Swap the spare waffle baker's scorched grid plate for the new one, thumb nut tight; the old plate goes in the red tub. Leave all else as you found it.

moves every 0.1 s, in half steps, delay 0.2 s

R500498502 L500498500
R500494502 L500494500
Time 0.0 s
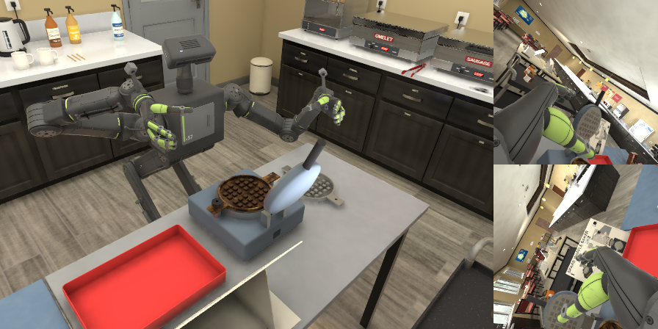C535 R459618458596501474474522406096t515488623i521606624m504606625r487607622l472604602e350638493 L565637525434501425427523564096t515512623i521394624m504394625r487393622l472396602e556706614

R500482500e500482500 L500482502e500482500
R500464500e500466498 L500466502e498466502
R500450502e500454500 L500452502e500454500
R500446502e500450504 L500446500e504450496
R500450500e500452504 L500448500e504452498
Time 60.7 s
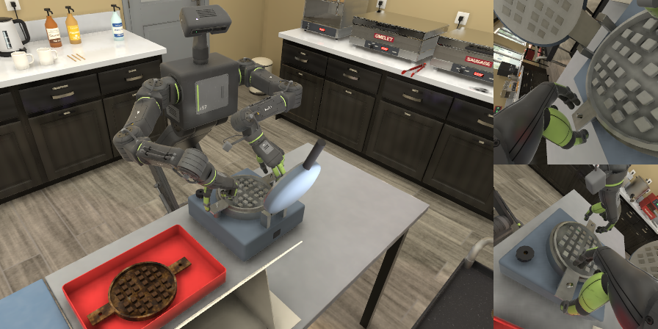C535 R483684462499600500574501567071t515504624i524589626m507592625r490541564l478540557e412652489 L527687503524594523431500572048t515484624i524422625m507421626r490460564l478460558e545642572

R474492534500560498500t500512500i500489500m500488500 L514466529479500509500e550484539
R476496537500562498500t500501500i500499500m500499500 L522474539471502512500e567504554
R476498539500562500500t500505500i500498500m500498500r500500498l500501499 L525480546467504516500e572514565
R476496537500562500500t500499500m500499500r499500500l500501500 L525482548467502516500e568518568
R476498537500562498500t500504500i500495500m500496500r500500499l500500499 L523484548467502516500e560516572
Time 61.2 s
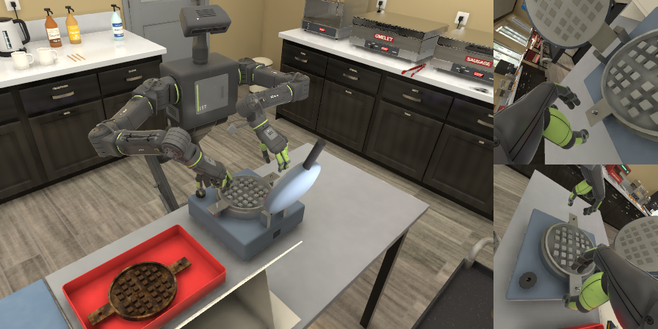C535 R477681469499600500596501527050t515515625i524579626m507580625r490540566l479539560e393652493 L530679507519598510431506572048t515484624i524422625m507421626r490460566l479461559e554638579

R474498534500562498500t500501500i500498500m500496500r500500501l500500501e442486528 L521484545469502516500e555524576
R474498534500562498500t500504500i500498500m500499500e454486525 L523484546469504516500e551526579
R476496535500562498500t500499500i500500499 L525482546467504516500
R478504533502562500500t500499500i500500499m500499500 L525486548467502516500
R482512525502564500500t500499500i500501500 L525486546467502516500
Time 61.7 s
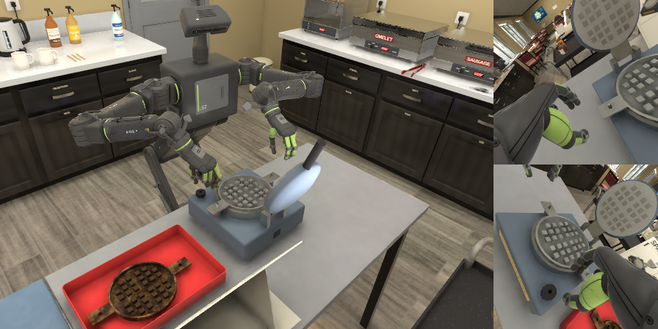C535 R471680478500600499595500469044t515518625i524576626m507577625r490540566l479539560e376649501 L535675518503598479432518571048t515484624i524422625m507421626r490460566l479461559e571643600

R489520517500558500500 L521486541469502514500
R495514510500536500500 L512492527481502509500
R498504504500514500500 L503496510
L500498502
hold
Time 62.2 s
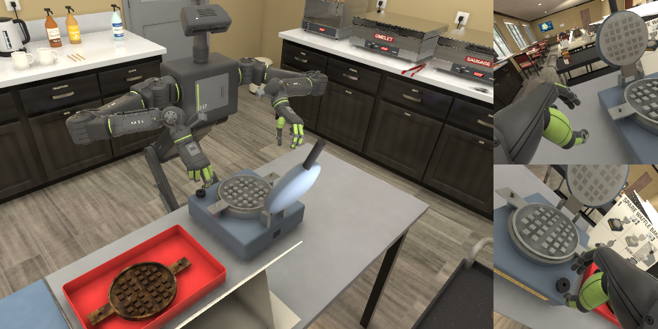C535 R467684483500600500567500426045t515517625i524576625m507576625r490540566l479539560e374649502 L540672528490588453430527566048t515484624i524422625m507421626r490460566l479461559e579651622

hold
hold
R502516502
R502534500
R500538498500498500500
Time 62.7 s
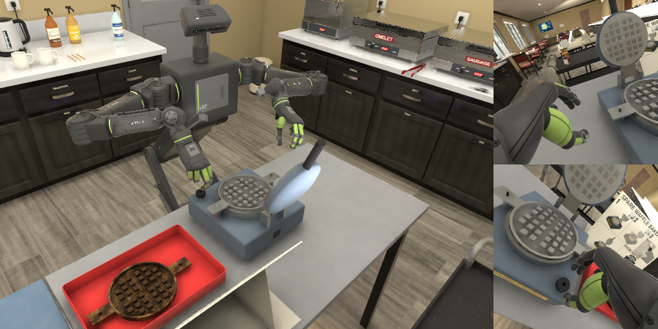C535 R467684483500600500567500426045t515517625i524576625m507576625r490540566l479539560e374649502 L540672528490588454430527567048t515484624i524422625m507421626r490460566l479461559e579651622

R500532500t500501500
R500528502t500506499i500498500m500498500r500500499l500500499
R500522502t500503500i500497500m500497500r500500499
R500512502t500506499
Rt500499500i501500500m499500500r500500501l501500500
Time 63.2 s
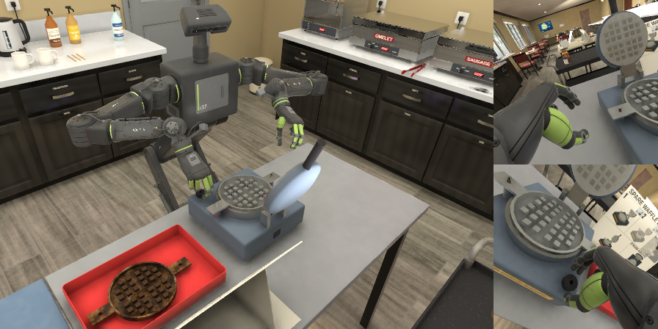C535 R467694482500600500568500427040t515520624i524575625m507575625r490540566l478539559e373651502 L540672528490588454430527567048t515484624i524422625m507421626r490460566l479461559e579651622

Ri500499500m499500500r500500501 L500498502
Rt500504500i500494500m500494500
Rt500510500i500488500m500488500
Rt500501500i500499500m501500500
Rt500506499i499497499m500498499r500500498l500500499
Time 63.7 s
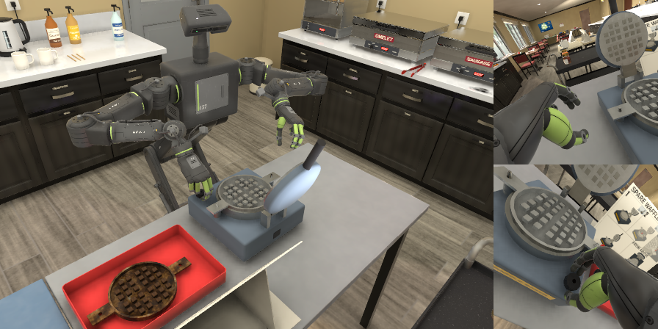C535 R467695482500600500568500427036t515522624i524572625m506572625r490540566l479539559e373652502 L540672527490588454430527567048t515484624i524422625m507421626r490460566l479461559e579651622

Rt501513497i499495498m500496498r500500497l500500497
Rt502517496i499491498m500492498r500500497
Rr500500497l501500497
Ri499490498m500493498r500500497
Rt501515496r500500497l500501498
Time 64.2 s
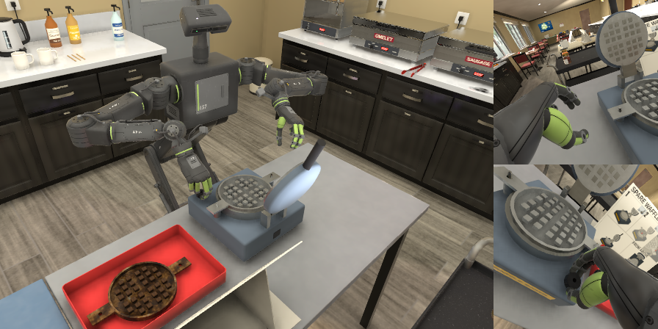C535 R467695482500600500568500427024t515529624i524567625m506567625r490540563l479539557e373651502 L540672527490588454430527567048t515484624i524422625m507421626r490460566l479461559e579651622

Rr500500497l500500498
Rl500500498
Rt502516496r500501497l500501498
hold
hold
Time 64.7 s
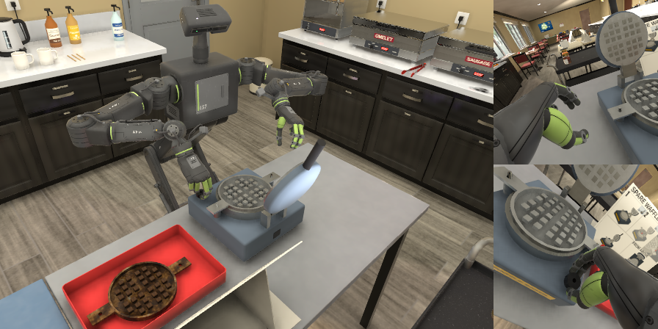C535 R467695482500600500568500427023t514528624i524567625m507566625r491540559l479540553e373651502 L540672527490588454430527567048t515484624i524422625m507421626r490460566l479461559e579651622

R500496500r499501499l500501499
hold
hold
R500498502t503516495r500502499
hold
R500478502
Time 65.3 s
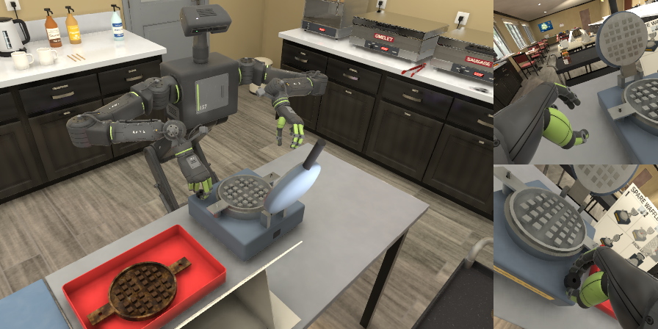C535 R467695482500600500568500427023t514528624i524567625m507566625r490542557l478542551e373651502 L540672527490588454430527567048t515484624i524422625m507421626r490460566l479461559e579651622

R500442502
R506422492500488500500
R517426479500468502500
R526446468500452500500
R529468460500442500500
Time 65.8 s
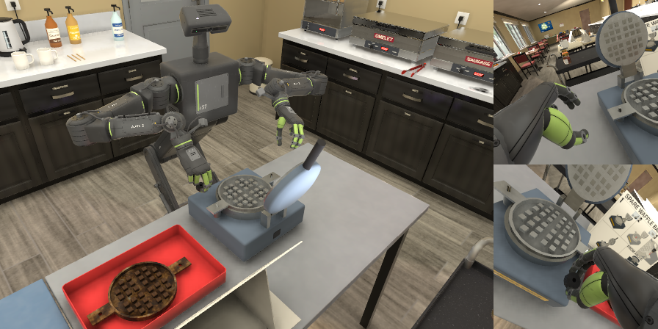C535 R468684481500600500573500431023t515529624i524567625m507566625r490543556l478542551e375649501 L540672528490588454430527567048t515484624i524422625m507421626r490460566l479461559e579651622

R529482458500438500500e531498482
R531486458498438498500
R531486458498440498500
R529488458498440500500
R529492460498440500500
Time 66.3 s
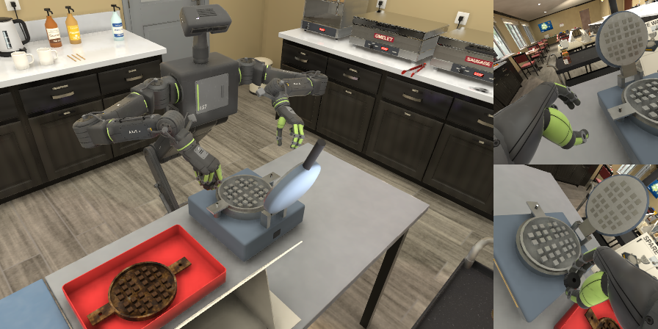C535 R476677469500600500598500479023t515529624i524567625m507566625r490543556l478542551e386649496 L540672527490588454430527567048t515484624i524422625m507421626r490460566l479461559e579651622

R526500464498444500500
R520510473498460500500
R509516489498482500500
R500514500
hold
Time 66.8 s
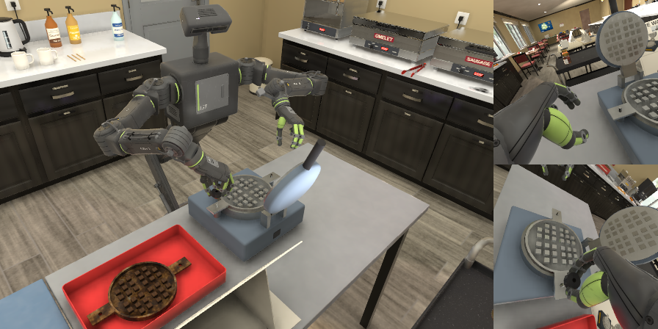C535 R482677460500600500597500523023t515529624i524567625m507566625r490543556l478542551e400651491 L541672527490588454430527567048t515484624i524422625m507421626r490460566l479461559e579651622

hold
R500498502
hold
R502502504
R502510506
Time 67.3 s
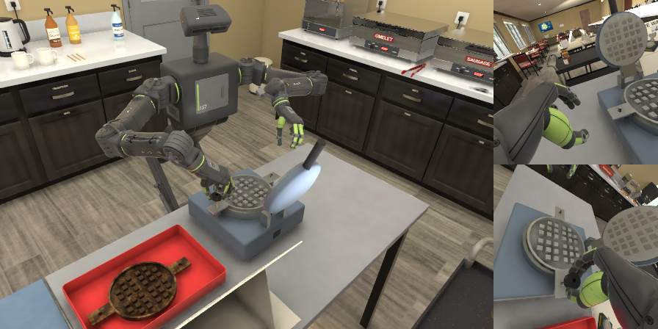C535 R482679459500600500597500525023t515529624i524567625m507566625r490543556l478542551e401652491 L540672528490588454430527567048t515484624i524422625m507421626r490460566l479461559e579651622

R502514506500508500500
R500512506500522500500
R500510504500532500500
R500508504500536500500e474496506
R500510504500538500500e476496506
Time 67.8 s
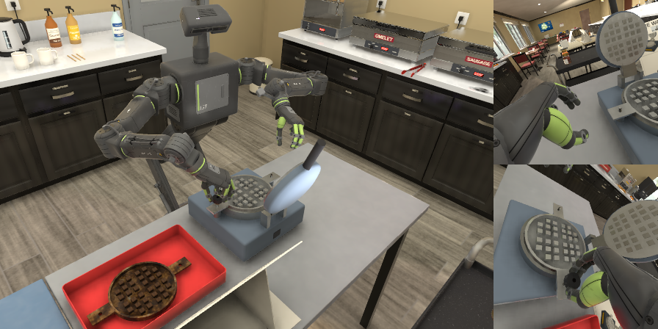C535 R482682460500600500598500518023t515529624i524567625m507566625r490543556l478542551e399653491 L540672527490588454430527567048t515484624i524422625m507421626r490460566l479461559e579651622

R500514504500538500500e478498507
R500514502500528500500
hold
R498514502502504502500
Rt504515496i498490497
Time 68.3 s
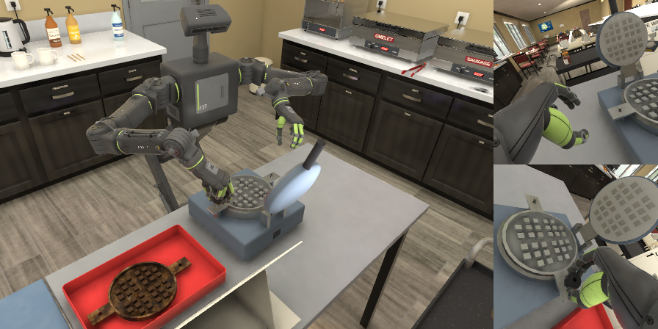C535 R483683460501600499599499485023t515529624i524567625m507566625r490543556l478542551e392652493 L540672528490588454430527566048t515484624i524422625m507421626r490460566l479461559e579651622

hold
R498506502500490502500
R498494502500476502500
R498482502500466502500
R500470502500462500500
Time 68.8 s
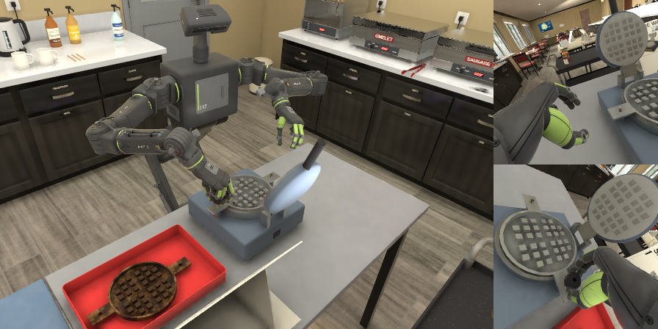C535 R483683460501600500599499486023t516529624i524567625m507566625r490543556l478542551e393652493 L540672528490588454430527567048t515484624i524422625m507421626r490460566l479461559e579651622

R500470502500462500500
R500486502500464500500
R500500502500472500500
R500506502
R500504502500496502500
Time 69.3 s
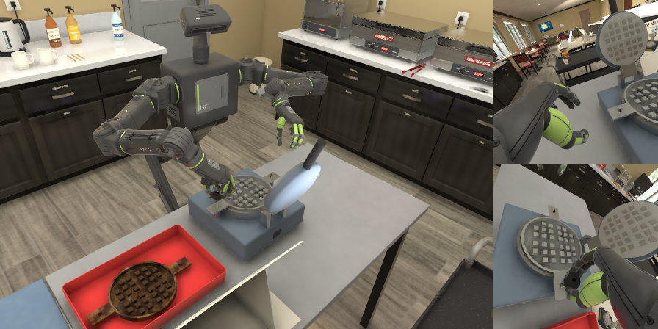C535 R482678460500600500598500519023t516528624i524567625m507566625r490543556l478542551e399651491 L540672528490588454430527567048t515484624i524422625m507421626r490460566l479461559e579651622

hold
Rt501515496
hold
hold
R498504504
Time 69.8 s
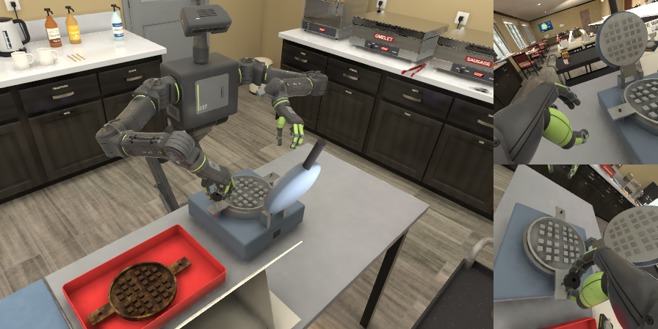C535 R482679460499600500597501526023t516528624i524567625m507566625r490543556l478542551e401652491 L540672527490588454430527567048t515484624i524422625m507421626r490460566l479461559e579651622

R498510504500504498500
R498512504500516498500
R500510506500530498500
R500510506500536500500
R500508504500536500500
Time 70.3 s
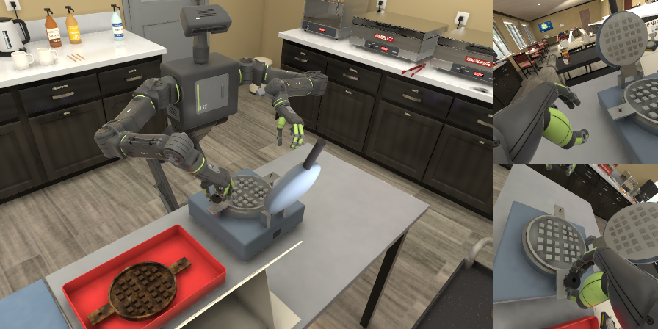C535 R482681460500600500598500520023t516528624i524567625m507566625r490543556l478542551e399653491 L540672527490588454430527567048t515484624i524422625m507421626r490460566l479461559e579651622

R500510502500538500500e476492506
R500512502500536500500
R498512502500522500500
hold
hold
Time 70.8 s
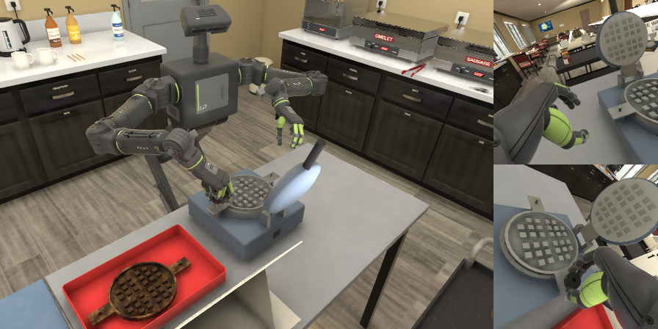C535 R482683460501600500599499486023t516528624i524567625m507565624r490543556l478542551e392652493 L540672528490588454430527566048t515484624i524422625m507421626r490460566l479461559e579651622

hold
R498498502500484502500
R498484502500468502500
R500474500500462502500
R500466502500462500500
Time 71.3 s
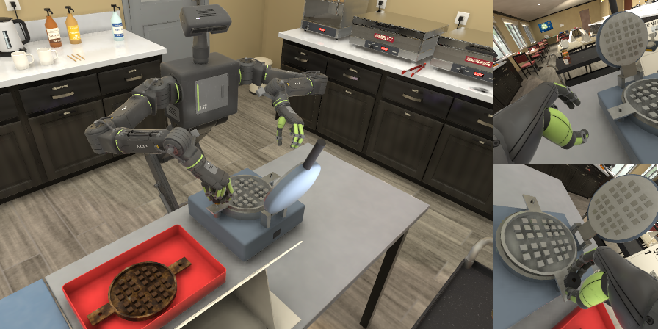C535 R482682460501600500600499490023t516528624i524567625m507566625r490543556l478542551e393652493 L540672528490588454430527567048t515484624i524422625m507421626r490460566l479461559e579651622

R500478502500462500500
R500496502500466500500t501515495
R500504502500478500500
R500504502
hold
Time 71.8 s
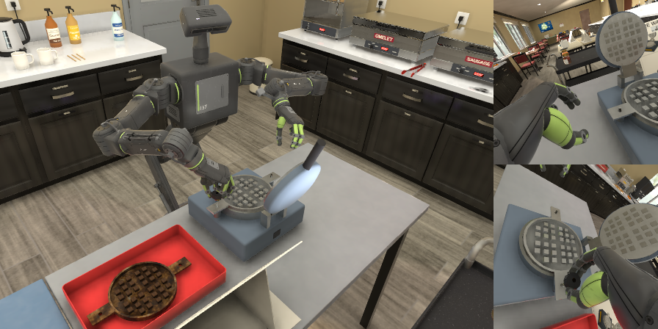C535 R482678460501600500598499521023t516528624i524567625m507566625r490543556l478542551e399651491 L540672528490588454430527567048t515484624i524422625m507421626r490460566l479461559e579651622

hold
R500498504
hold
R500500502
R500506500500500502500
R502512500500502502500
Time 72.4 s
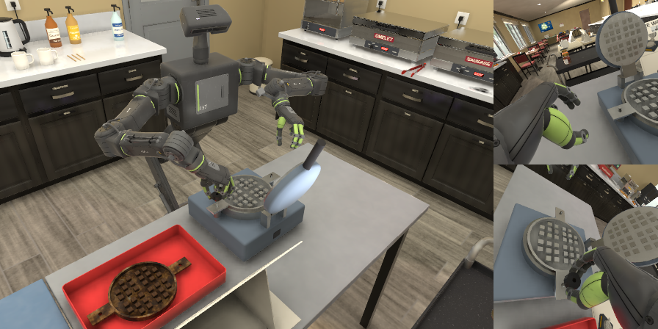C535 R482679460501600500597499525023t515528624i524567625m507566625r490543556l478542551e400652491 L540672527490588454430527567048t515484624i524422625m507421626r490460566l479461559e579651622

R502512502500516502500
R500510504498530500500
R500508504498536500500
R500508504500536500500
R500506504500536498500
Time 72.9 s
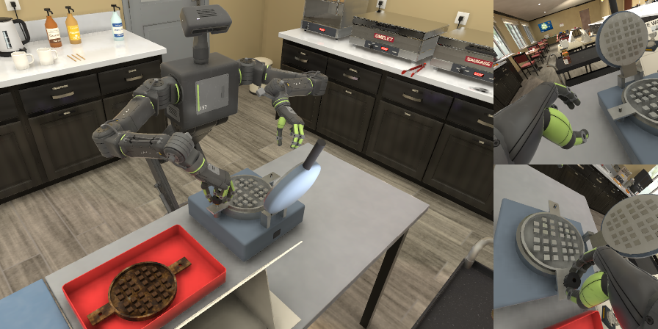C535 R482683460499600500599501510023t515528624i524567625m507566625r490543556l478542551e398652492 L540672527490588454430527567048t515484624i524422625m507421626r490460566l479461559e579651622

R502506504500534498500
R502502504500522500500
Re498492500
hold
hold
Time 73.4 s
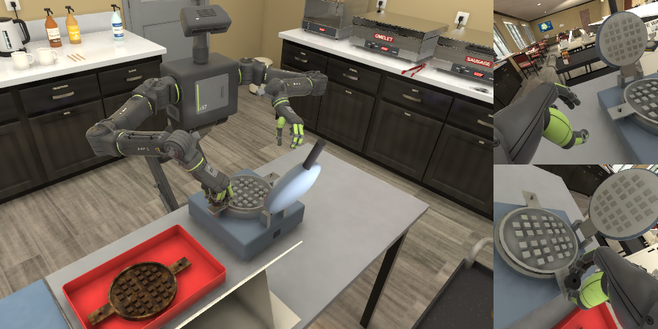C535 R482685460500600500599500483023t514528623i524566625m507565625r490543556l478542551e392652493 L540672527490588454430527567048t515484624i524422625m507421626r490460566l479461559e579651622

Rt503512498i499494499m500496499
R504498504t501504500i500498500m500499500
Rt500499500i500501500m500501500
R506498502i500502500m500502500
R510498501t500500499
R516498505
R525498524
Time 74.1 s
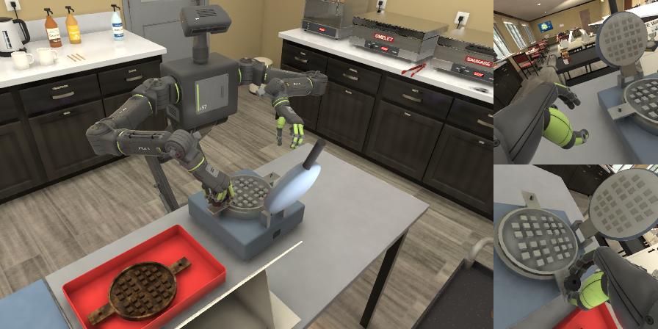C535 R483685460500600500599500483029t513523624i524567625m507567625r490543556l478542551e393652493 L540672528490588454430527567048t515484624i524422625m507421626r490460566l479461559e579651622

R525498544t502507499
R489496547t504511499
R448496531t503512499
R453498487t501502500i500501500m500501500r500498503l500498502
R483498449t500498501m500502500r500497504l501498503
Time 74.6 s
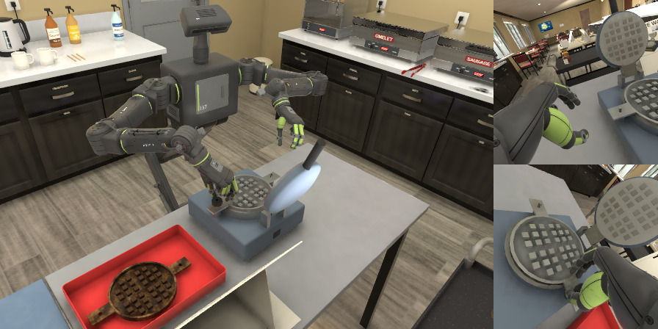C535 R484685467499600500599501484026t514526623i524567625m507567625r490543556l478542551e392652493 L541672527490588454430527567048t515484624i524422625m507421626r490460566l479461559e579651622

R489498425t500496501i500501500r500499502l501498503
R481502423m498493499r500500502l501499502
R511502451m498493498r500500502l500500502
R549498489i498492499m500499500
R542494529i499498500r500500502l500500503
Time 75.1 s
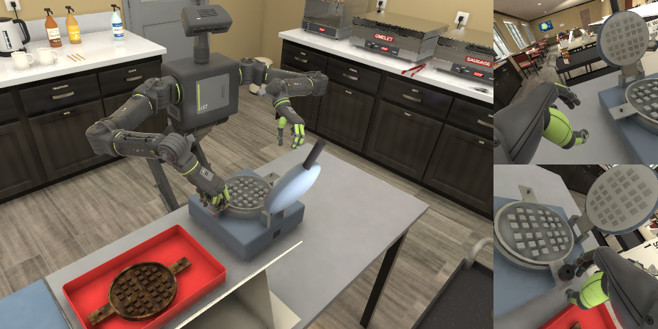C535 R480685453500600501599500484030t514525624i524570625m506568625r490541560l479539555e393653493 L541672527490588454430527567048t515484624i524422625m507421626r490460566l479461559e579651622

R513496553r500500504l500500502e486492503
R508498561t501500500i500501500r500499503
R516498563t508502500r500500502l500500502
R489498553t510507500r500500501
R452498531t507509499
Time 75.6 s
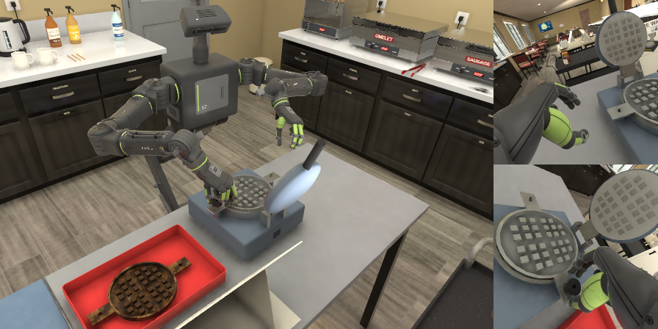C535 R485685462499600500599501483037t509517624i523569625m507569625r490540564l478539558e394652492 L540671527490588454431527567048t515484624i524422625m507421626r490460566l479461559e579651622

R457498487t501502500r500500501l501500500
R483498447t498500500l501500500
R487498425
R481500427m498493498
R511502453m498494498
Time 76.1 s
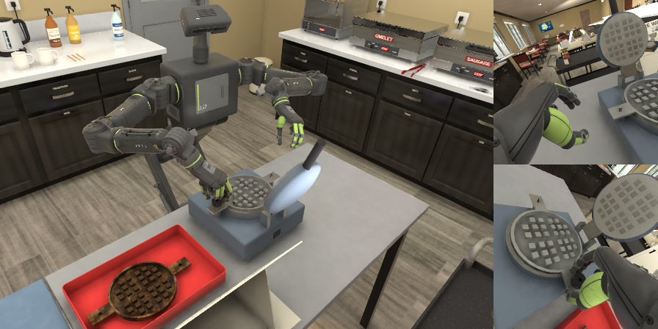C535 R480684461500600500599500484033t516525624i524570625m508576627r490540566l479539559e389652494 L541671528490588454430527566048t515484624i524422625m507421626r490460566l479461559e579651622

R551500489i499492499m499499500
R542496527i500498500
R513496553
R508496561i500501500
R516498563t507501501e494496502
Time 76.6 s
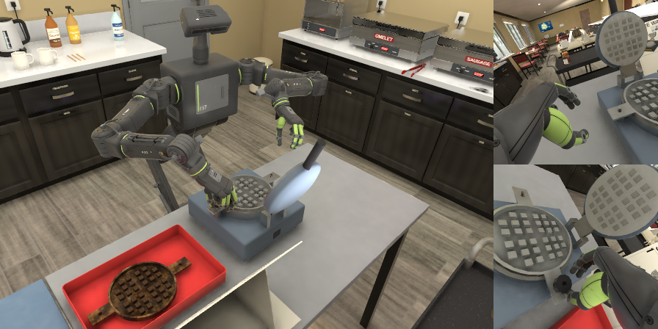C535 R485685457499600500599501483031t508523624i524569625m506569625r490540566l479539559e395653492 L540672527490588454430527567048t515484624i524422625m507421626r490460566l479461559e579651622

R489498555t510507500e473494508
R452496531t507509499e445490519
R457500487t501502500e467500512
R483498449t498500500e510506497
R487498425e523500491
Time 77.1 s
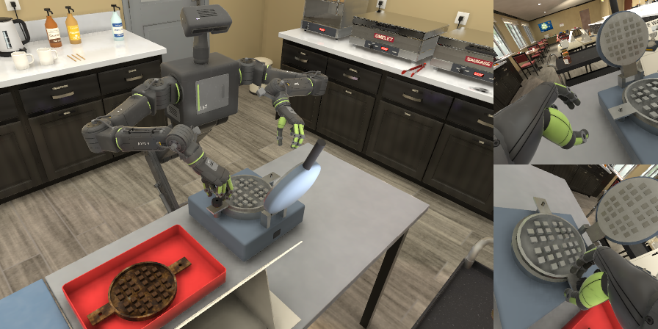C535 R480685467499600500599501483029t517525624i524569625m506569625r490540566l479539559e388651495 L541672528490588454430527566048t515484624i524422625m507421626r490460566l479461559e579651622

R481502425m499493498
R511502453m500494498
R551498489i499492499m500499500
R544496527i500498500
R513496553
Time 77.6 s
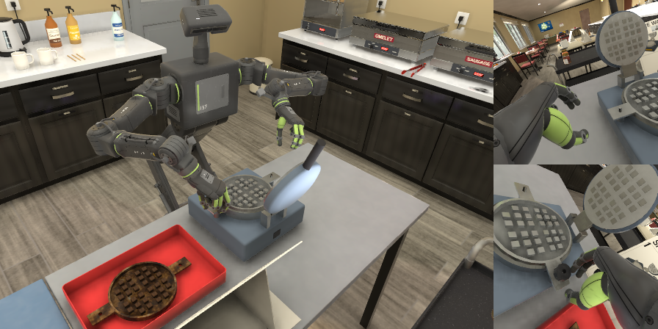C535 R481685453500600501599500484030t515525624i524570625m506568625r490540566l479539559e393652493 L540672527490588454430527567048t515484624i524422625m507421626r490460566l479461559e579651622

R508496561m500501500
R516496563t508502500
R489498553t510507500
R452498531t507509499
R457498487t501502500
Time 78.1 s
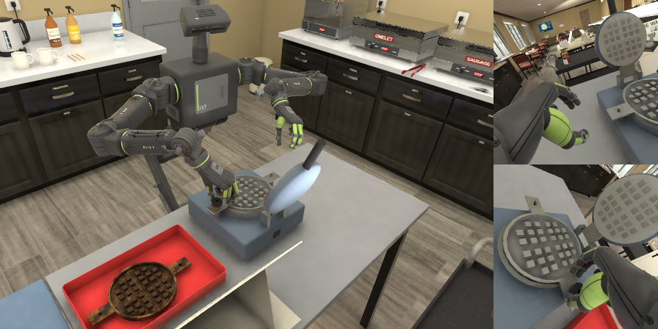C535 R485685466499600500599501484032t515523624i524569625m506570625r490540566l479539559e392652493 L540672528490588454430527567048t515484624i524422625m507421626r490460566l479461559e579651622

R483498449t498500500
R487500427
R481502427m498492498
R513500451m499493498e535494488
R551498487i498492499m500498500
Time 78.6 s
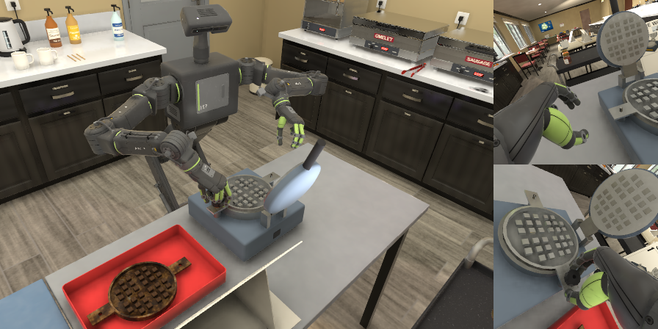C535 R479685456500600500599500484033t515525624i525576626m506570625r490540566l479539559e391653494 L541672528490588454430527566048t515484624i524422625m507421626r490460566l479461559e579651622

R542496527i499498499m500501500
R513498553
R508498561i500501500m500501500
R516498563t507501501
R489498553t510507500
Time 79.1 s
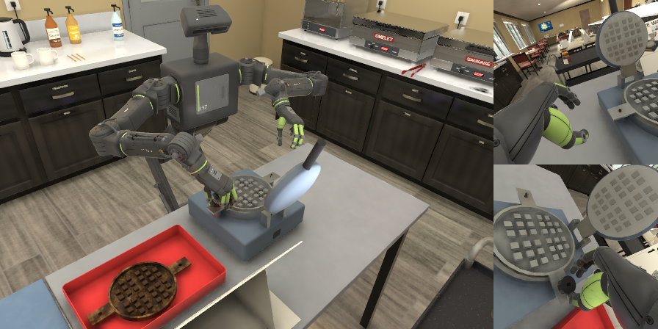C535 R485685459499600500599501483033t507521624i523569625m506569625r490540566l479539559e395652492 L540672527490588454430527567048t515484624i524422625m507421626r490460566l479461559e579651622

R452498531t507509499
R457498487t501502499
R485498453t498500500
R501498454
Rm499493499
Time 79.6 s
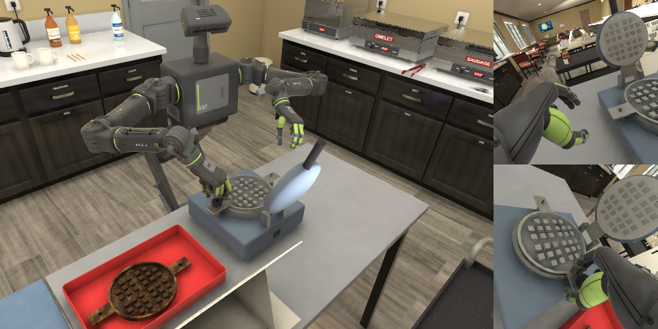C535 R480685464500600500599500484033t516525624i523569625m507576626r490540566l479539559e389652494 L540671528490588454430527566048t515484624i524422625m507421626r490460566l479461559e579651622

Ri500499500m499492499
hold
R494498500m500493498
R492498494i500497500m500492498
R482498471m500491497
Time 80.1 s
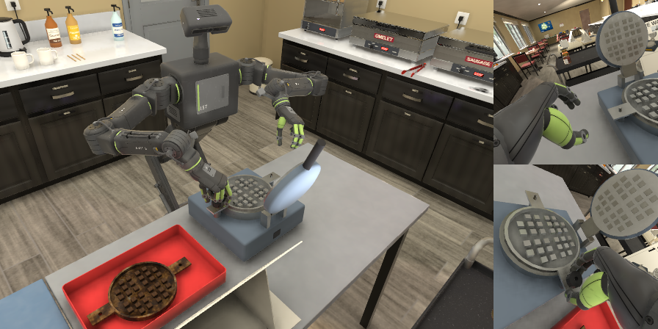C535 R481685461500600500599500484033t515524624i524571626m506573627r490540566l479539559e390652494 L541672528490588454430527567048t515484624i524422625m507421626r490460566l479461559e579651622

R477498448i499496499m500490497
R513500459i498491498
R553500489i498489498m500502501e553494483
R545498525i500498500m500505502e527492492
R513496551i500502500m500505501e488496503
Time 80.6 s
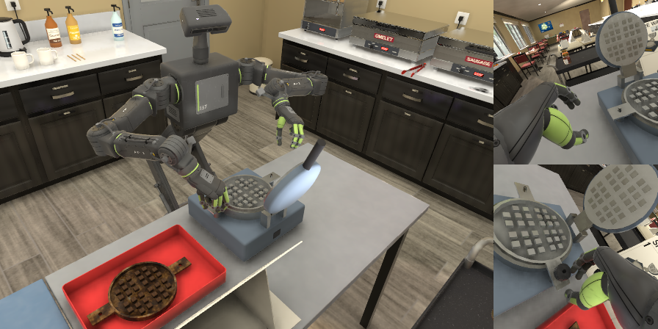C535 R481685453500600501599500484027t515524624i523568625m506564624r490540566l479539559e393652493 L540672527490588454430527567048t515484624i524422625m507421626r490460566l479461559e579651622

R508496561e484502505
R516498563t507502500i500502500m500501500
R489498553t510508500
R452496531t507509499
R457496487t501502500
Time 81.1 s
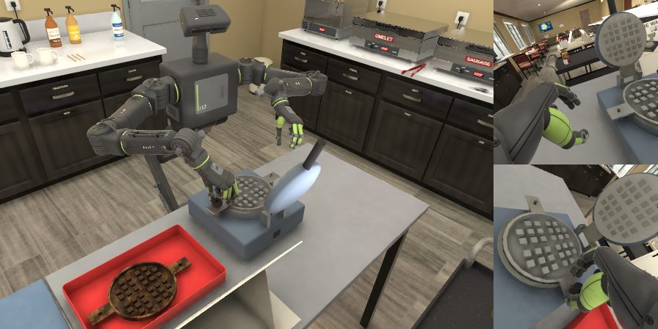C535 R486685465500600500599500484033t514521625i523569625m506569625r490540566l479539559e394652493 L540671527490588454431527567048t515484624i524422625m507421626r490460566l479461559e579651622

R483498449
R487500427t498499500
R481502427m498493498
R513502453i499495500m499493498
R551500489i499492499m500499500
